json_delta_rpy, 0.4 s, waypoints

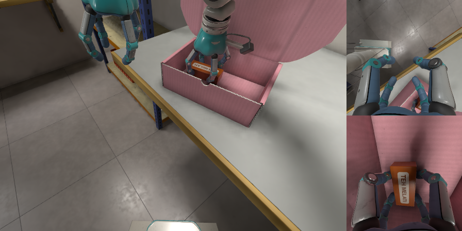R 562 -85 805, 13 -1 -99, -21 98 -4, 63, tips 0 -37 123, 37 0 123, 0 39 123, -35 0 123. L 454 125 923, -1 20 -98, 67 73 14, 54, tips 0 34 123, 34 0 123, 0 -33 123, -34 0 123. Base. Head 1 51. Camera 152 2 1090, 63 1 -78, 2 -100 0

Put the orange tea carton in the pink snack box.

{"right": {"position": {"x": -0.2, "y": -1.0, "z": -2.7}, "rotation": {"roll": 0.0, "pitch": 0.0, "yaw": -0.1}, "grip": 0.55, "thumb": {"thumb_x": 0.0, "thumb_y": -3.9, "thumb_z": 0.3}, "index": {"index_x": 4.1, "index_y": 0.0, "index_z": 0.3}, "middle": {"middle_x": 0.0, "middle_y": 4.1, "middle_z": 0.2}, "ring": {"ring_x": -3.9, "ring_y": 0.0, "ring_z": 0.3}}, "left": {"position": {"x": 0.1, "y": -0.1, "z": -0.2}, "grip": 0.43, "thumb": {"thumb_x": 0.0, "thumb_y": 0.2, "thumb_z": 0.0}, "index": {"index_x": 0.3, "index_y": 0.0, "index_z": 0.2}, "middle": {"middle_x": 0.0, "middle_y": -0.4, "middle_z": 0.7}, "ring": {"ring_x": -0.2, "ring_y": 0.0, "ring_z": 0.3}}, "base": {"forward": -0.1, "left": 0.0, "turn_left": 0.0}}
